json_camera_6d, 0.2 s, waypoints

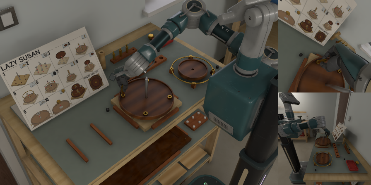R -73 -22 1373, 4 71 70, -58 -56 60, 2, tips 15 34 124, 16 58 125, 7 45 63, -11 43 56, -22 42 51. Base. Camera 1066, 0 -71 -70
{"arm": {"position": [-0.073, -0.022, 1.373], "rotation": [-0.816, 0.428, -0.388, -0.576, -0.560, 0.595], "gripper": 0.002, "thumb": [0.015, 0.034, 0.124], "index": [0.016, 0.058, 0.125], "middle": [0.007, 0.045, 0.063], "ring": [-0.011, 0.043, 0.056], "little": [-0.022, 0.042, 0.051]}, "base": [0.000, 0.000, 0.000]}

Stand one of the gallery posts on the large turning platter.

{"arm": {"position": [-0.073, -0.020, 1.376], "rotation": [-0.816, 0.428, -0.388, -0.577, -0.561, 0.594], "gripper": 0.000, "thumb": [0.017, 0.046, 0.120], "index": [0.018, 0.046, 0.121], "middle": [0.007, 0.045, 0.063], "ring": [-0.010, 0.043, 0.056], "little": [-0.022, 0.042, 0.051]}, "base": [0.000, 0.000, 0.000]}
